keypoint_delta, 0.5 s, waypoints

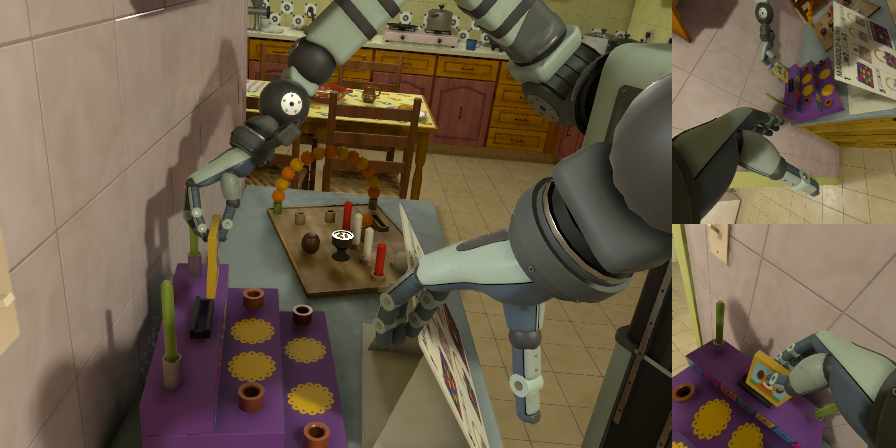R -137 344 698, 7 91 -41, -98 -1 -18, 6, tips 13 27 105, 19 46 106, 4 46 105, -11 44 102. L 103 237 313, 0 100 0, 65 0 -76, 81, tips 13 10 103, 18 -89 104, 3 -89 105, -11 -90 102. Base. Camera 614, 3 41 91, 100 -8 0

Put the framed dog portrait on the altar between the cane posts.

R492510487499499501512499502t500518494i497486494m500497498r501496498 L500500500 B500500500
